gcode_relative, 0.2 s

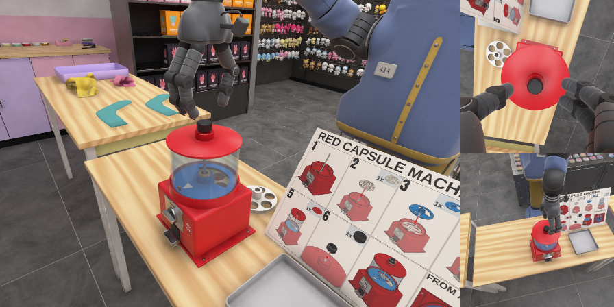R 781 -82 1082, 1 0 -100, 97 25 1, 74, tips 0 -49 176, 15 47 178, -15 47 178. Camera 1033 365 1243, -51 -72 -48, -83 56 4

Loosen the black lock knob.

G91 G1 X6.0 Y40.6 Z-0.1 A0.0 B0.0 C3.0 S74.2
